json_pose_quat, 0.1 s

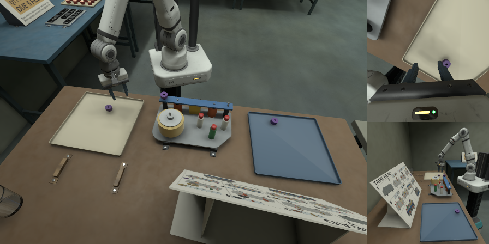R 313 -312 119, 0 0 -100, 27 -96 0, 49. Base. Camera 980 -186 721, -59 16 -79, 24 97 2
{"arm": {"position": [0.313, -0.312, 0.119], "rotation": [0.002, -0.991, -0.136, -0.001], "gripper": 0.049}, "base": [0.000, 0.000, 0.000]}

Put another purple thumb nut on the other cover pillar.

{"arm": {"position": [0.308, -0.332, 0.111], "rotation": [0.002, -0.953, -0.302, 0.000]}}
